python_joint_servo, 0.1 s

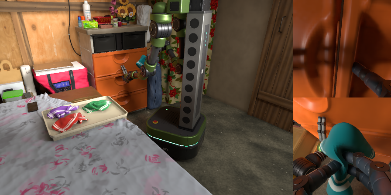R joints 38 -14 138 75 -101 77, 443 -265 707, 71 19 -68, -4 -95 -31, 2, tips 0 -9 143, 12 8 148, -12 11 146. L joints -34 22 52 -9 -20 11, 689 -170 533, 86 -50 8, 7 -4 -100, 98, tips 0 22 145, 12 -93 136, -12 -93 136. Torso joints 309. Base. Camera -500 1521 1192, 43 -80 -41, -88 -47 0
right.servo_j([0.656, -0.245, 2.407, 1.306, -1.758, 1.351])
right.gripper.move(0.002)
right.move_thumb(0.000, -0.009, 0.143)
right.move_index(0.012, 0.008, 0.148)
right.move_middle(-0.012, 0.011, 0.146)
left.servo_j([-0.593, 0.380, 0.915, -0.162, -0.346, 0.194])
left.gripper.move(0.098)
left.move_thumb(0.000, 0.022, 0.145)
left.move_index(0.012, -0.093, 0.136)
left.move_middle(-0.012, -0.093, 0.136)
torso.move(0.309)
base.move(0.000, 0.000, 0.000)

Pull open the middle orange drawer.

right.servo_j([0.657, -0.248, 2.408, 1.306, -1.756, 1.349])
right.gripper.move(0.000)
right.move_thumb(0.000, 0.014, 0.129)
right.move_index(0.012, -0.016, 0.135)
right.move_middle(-0.012, -0.009, 0.136)
left.servo_j([-0.593, 0.374, 0.932, -0.161, -0.351, 0.191])
left.gripper.move(0.081)
left.move_thumb(0.000, 0.001, 0.138)
left.move_index(0.012, -0.093, 0.137)
